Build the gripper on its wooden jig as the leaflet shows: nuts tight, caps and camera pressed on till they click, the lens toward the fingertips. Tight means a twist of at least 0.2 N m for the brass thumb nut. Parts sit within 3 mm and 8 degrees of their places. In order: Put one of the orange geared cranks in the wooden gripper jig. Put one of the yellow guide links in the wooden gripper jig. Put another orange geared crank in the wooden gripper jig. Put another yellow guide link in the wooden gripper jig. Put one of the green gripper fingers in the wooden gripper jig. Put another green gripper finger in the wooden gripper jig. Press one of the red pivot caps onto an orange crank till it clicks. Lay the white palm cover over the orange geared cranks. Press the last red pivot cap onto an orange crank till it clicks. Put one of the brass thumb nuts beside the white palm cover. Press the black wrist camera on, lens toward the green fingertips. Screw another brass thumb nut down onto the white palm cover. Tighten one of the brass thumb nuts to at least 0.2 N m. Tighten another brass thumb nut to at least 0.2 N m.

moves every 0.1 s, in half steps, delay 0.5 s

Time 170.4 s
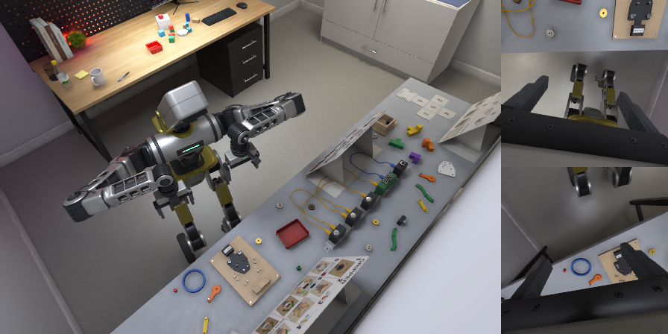C551 R414767417500600500588500548110e346724397 L477755449500600500412500452110e528713499

hold
R500494500 L500494500
R500482500e500482500 L500482500e500482500
R500464500e500464500 L500464500e500464500
R500452500e500454500 L500452500e500454500
R500448500e500454500 L500448500e498454501
R500454500e500456500 L500454500e498456501
R500460500e500460500 L500460500e500460500
R500470500e499464498 L500470500e502464499
R500484500e499476498 L500484500e502476499
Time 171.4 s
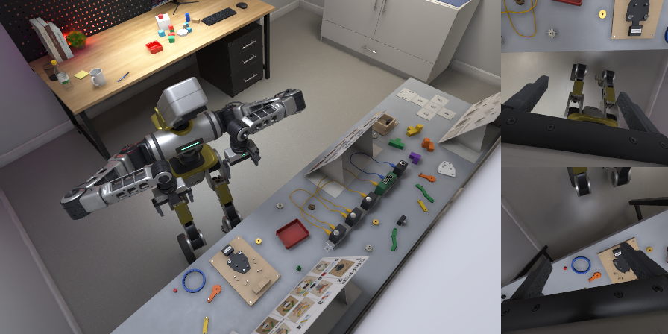C551 R414758417500600500588500548110e346718397 L477747449500600500412500452110e528707499

hold
hold
R500500500 L500500500
hold
R500500500500502500460
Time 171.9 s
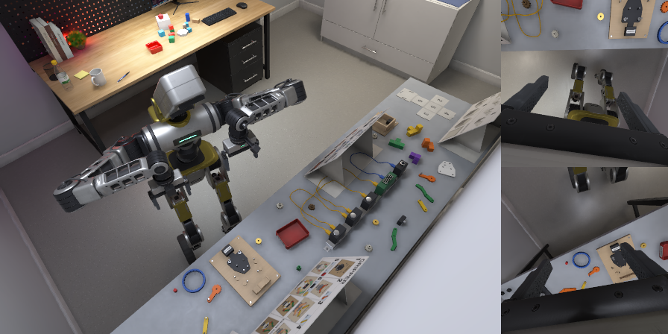C551 R414750417500600500588500548110e346708397 L477738449500600500412500452110e528697499

R503506492500508500460 L509502501
R508514482500520500460 L522504502
R514530465500540500460 L547508506
R521544447500560500460 L569510506
R528556432500578500500 L591514508
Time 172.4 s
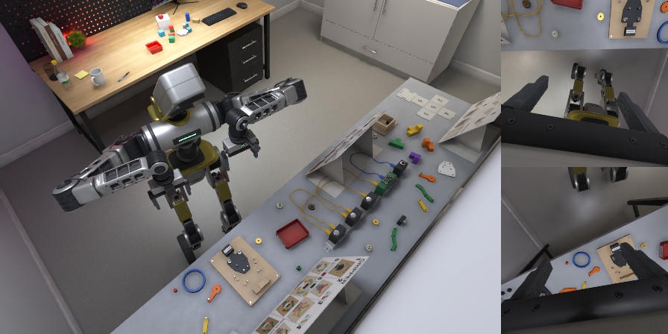C551 R414751417500600500588500547080e346708397 L477739449500600500412500452110e528697499

R531564422500588500500e514518491 L604516510
R532566420500590500500e520518490 L600516509
R532566420499592498500e524522489 L585514509
R534568419499592498500e532524488 L558510506
R533568417498592501500 L536506504
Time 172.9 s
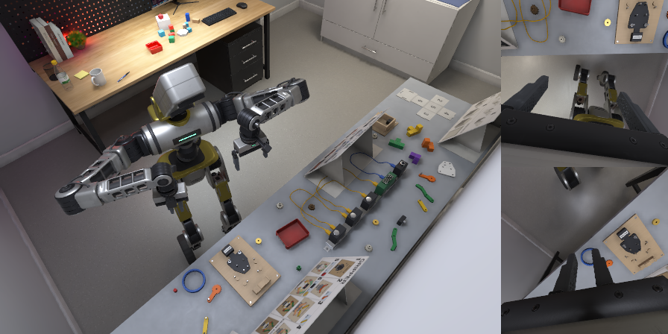C551 R419762404499600501600501497024e348712395 L494741451500600500412500452110e533704507

R533566417498592501500 L518502502
R531566418497594499500
R532566420499594498500
R534568419499592498500
R534566419497590499500
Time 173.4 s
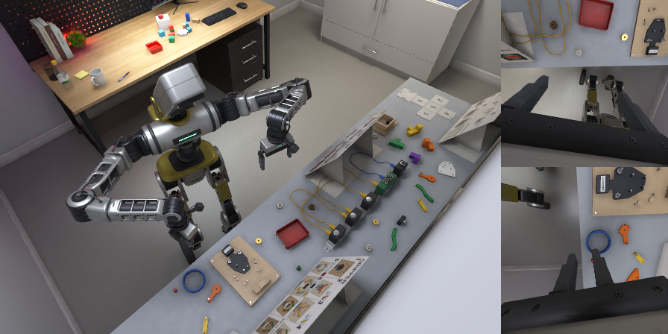C551 R428780382499600501563501422024e356718392 L511744453500600500412500452110e536711517

R531564424498588501500
R527560436500574500500
R522554451499556498500
R514550469497536499500
R507548485497518499500
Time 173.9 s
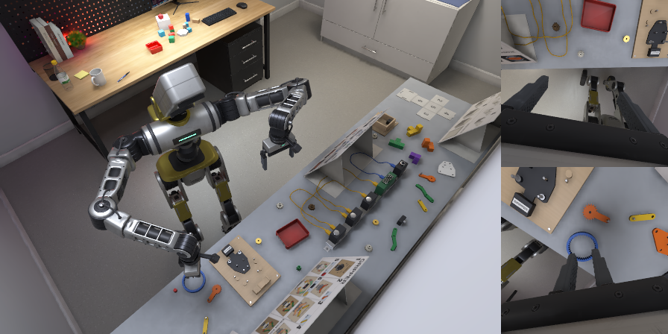C551 R435796362500600501490501400024e370728390 L512744453500600500412500452110e536711517

R504538494
R502526499
hold
R500504500
hold
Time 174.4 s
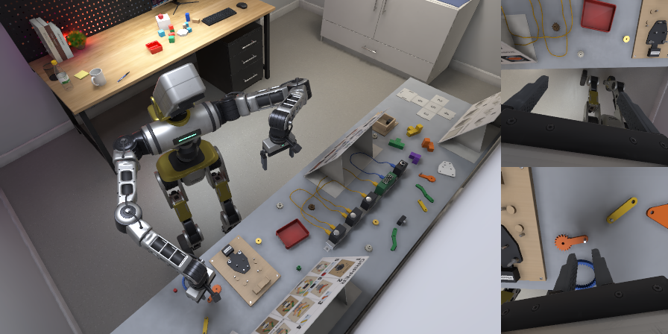C551 R440812351500600500446500416024e384738392 L511744453500600500412500452110e536711517

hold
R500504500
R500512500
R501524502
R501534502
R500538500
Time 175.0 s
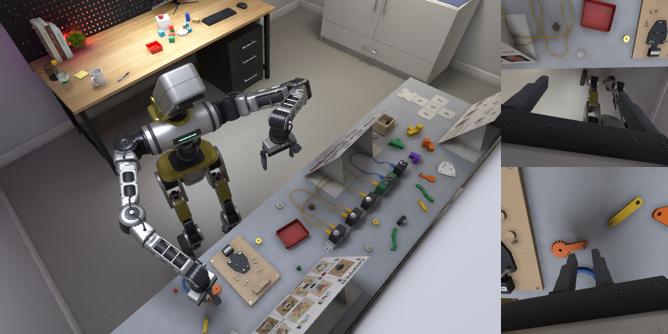C551 R440815351500600500447500415024e384740393 L511744453500600500412500452110e536711517

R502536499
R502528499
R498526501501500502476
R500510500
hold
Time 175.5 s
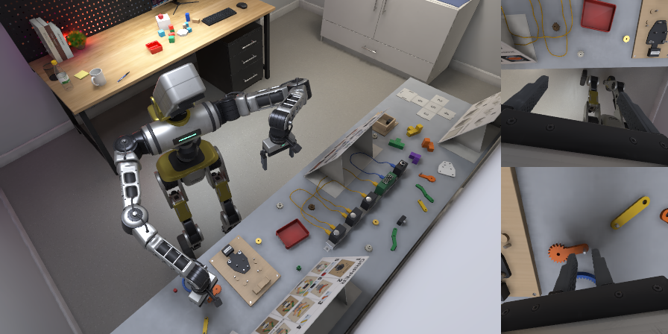C551 R440821351500600500447500415024e386744394 L511744453500600500412500452110e536711517

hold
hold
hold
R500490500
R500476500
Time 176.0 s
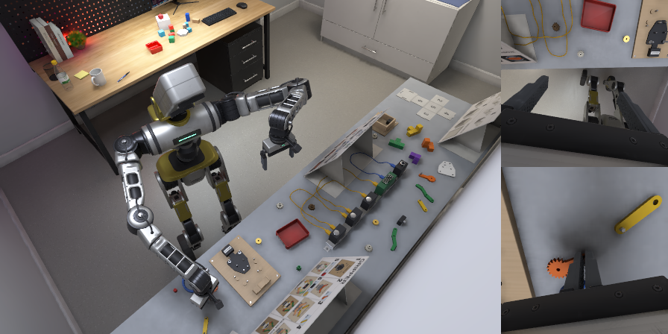C551 R440826351500600500447500415005e389747395 L511744453500600500412500452110e536711517

R499452498
R503434501502498499500
R514430508500492500500
R529438521500482500500e503462497
R550458537500468500500e527470503
R570478550500454500500
R585492560500446500500
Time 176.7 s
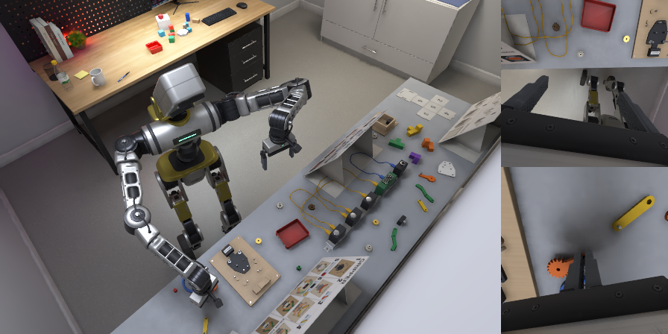C551 R440818351500600500447500415005e385741393 L511744453500600500412500452110e536711517

R587500561500444500500
R573510552500454500500
R553518538500466500500
R529530521500482500500
R514538508499492498500
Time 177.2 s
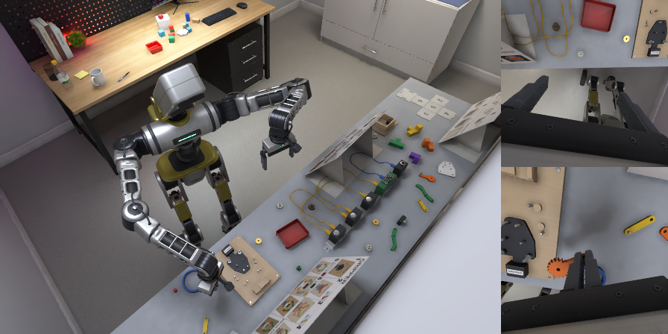C551 R455807361500600500478500402005e393735395 L511744453500600500412500452110e536711517

R504534500
R500522500
hold
R500502500
hold
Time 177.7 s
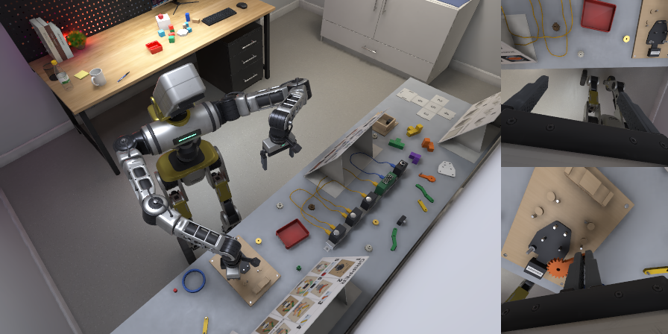C551 R467813370500600500505500400005e405740401 L511744453500600500412500452110e536711517

hold
R501502502501502502500
R504504500501516502500
R508506499502530499500
R507504497502530499500
R504502499500518500500
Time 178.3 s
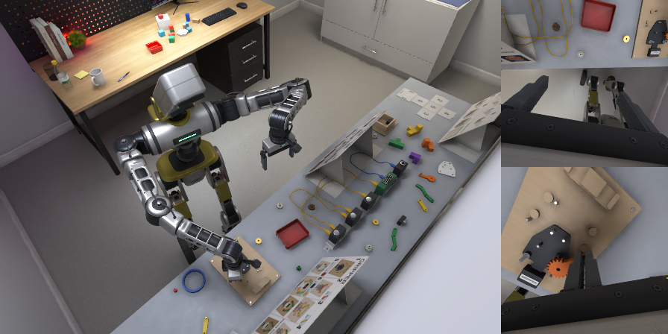C551 R467815370500600499505499400005e405742401 L511744453500600500412500452110e536711517

R500502500
R500506500
R500510500
R500512500
R500512500
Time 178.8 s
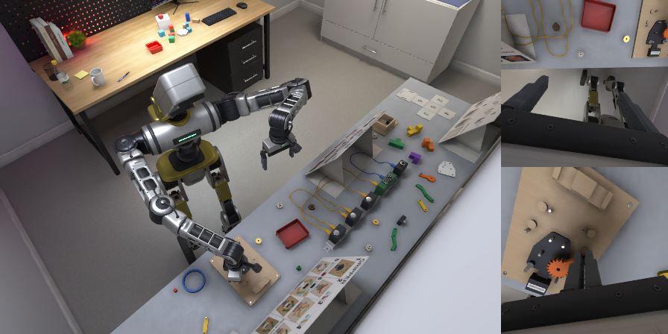C551 R469816370500600501487501401005e408743404 L511744453500600500412500452110e536711517

R500512500
R500512500
R500512500
R498508501
hold
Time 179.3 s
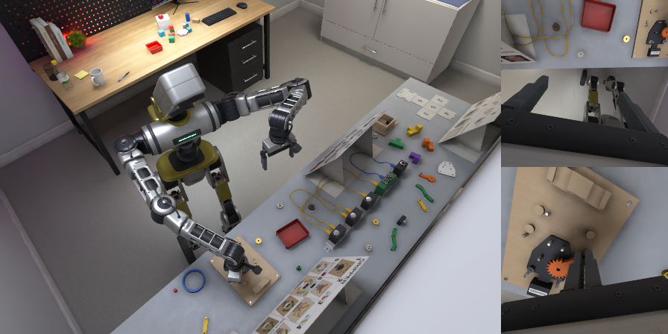C551 R469819370500600500486500401005e409744404 L511744453500600500412500452110e536711517

hold
R500502500501500502510
R500502500501500502508
hold
hold
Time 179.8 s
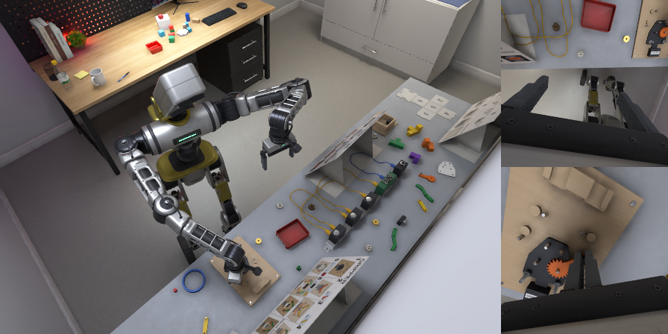C551 R469821370500600500486500401005e409746405 L511744453500600500412500452110e536711517

R500496500
R500488500
R500474500
R498452501
R493434498
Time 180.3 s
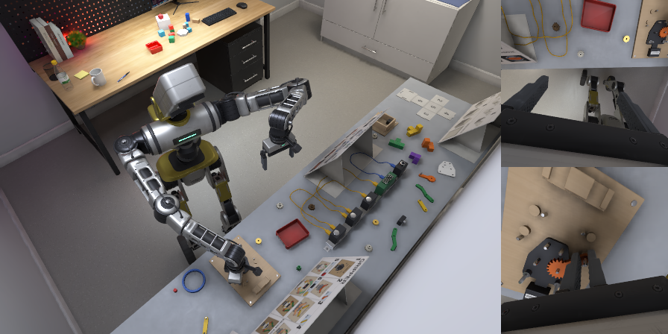C551 R469821370499600500486500401013e410746406 L511744453500600500412500452110e536711517

R475432497
R453438494502500499518
R426446490
R406448488
R393448487500500500500
